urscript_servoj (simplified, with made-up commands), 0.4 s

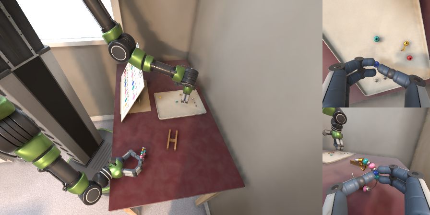R joints 14 5 36 87 -87 -59, 473 -94 58, 80 60 4, 58 -79 19, 5, tips 0 -11 128, 12 11 130, -12 11 130. L joints 9 20 58 -38 -75 -89, 562 354 39, -1 -5 -100, 0 100 -5, 2, tips 0 11 128, 12 -11 131, -12 -6 129. Torso joints 755. Base. Camera 625 -303 732, -20 61 -77, 94 35 2
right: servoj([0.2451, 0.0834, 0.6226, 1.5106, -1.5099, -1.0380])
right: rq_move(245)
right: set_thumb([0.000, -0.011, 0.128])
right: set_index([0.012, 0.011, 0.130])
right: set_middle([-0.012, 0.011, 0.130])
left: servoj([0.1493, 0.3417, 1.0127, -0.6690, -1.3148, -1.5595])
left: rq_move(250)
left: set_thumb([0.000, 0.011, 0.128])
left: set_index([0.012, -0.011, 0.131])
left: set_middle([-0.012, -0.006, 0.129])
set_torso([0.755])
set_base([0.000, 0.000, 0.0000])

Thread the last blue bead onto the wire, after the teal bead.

right: rq_move(255)
right: set_thumb([0.000, -0.008, 0.127])
right: set_index([0.012, 0.006, 0.127])
right: set_middle([-0.012, 0.008, 0.129])
left: servoj([0.0117, 0.2209, 1.3345, -0.5546, -1.3939, -1.8631])
left: rq_move(255)
left: set_thumb([0.000, 0.008, 0.128])
left: set_index([0.012, -0.008, 0.129])
left: set_middle([-0.012, -0.006, 0.130])
set_base([0.000, 0.000, -0.0001])
